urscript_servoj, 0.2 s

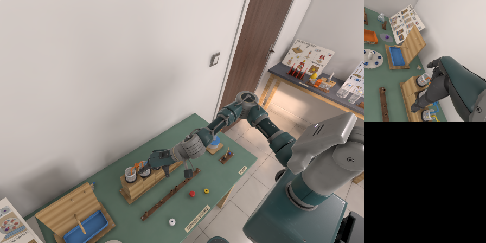R joints 94 23 -98 115 48 -51 62, 479 156 293, 16 17 -97, 64 73 23, 72, tips 15 -12 123, 15 106 124, 6 43 74, -10 40 66, -21 39 60. Torso joints 756. Base. Camera 138 408 1005, 47 -54 -69, -70 -71 8
servoj([1.6453, 0.4022, -1.7023, 2.0112, 0.8317, -0.8859, 1.0786])
rq_move(64)
set_thumb([0.015, -0.012, 0.123])
set_index([0.015, 0.106, 0.124])
set_middle([0.006, 0.043, 0.074])
set_ring([-0.010, 0.040, 0.066])
set_little([-0.021, 0.039, 0.060])
set_torso([0.756])
set_base([0.000, 0.000, 0.0000])

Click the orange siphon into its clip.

servoj([1.6229, 0.3990, -1.6859, 2.0590, 0.7498, -0.9591, 1.1803])
rq_move(65)
set_thumb([0.016, -0.012, 0.123])
set_index([0.015, 0.105, 0.123])
set_middle([0.006, 0.043, 0.073])
set_ring([-0.010, 0.040, 0.065])
set_little([-0.021, 0.039, 0.059])
set_base([0.000, 0.000, -0.0002])
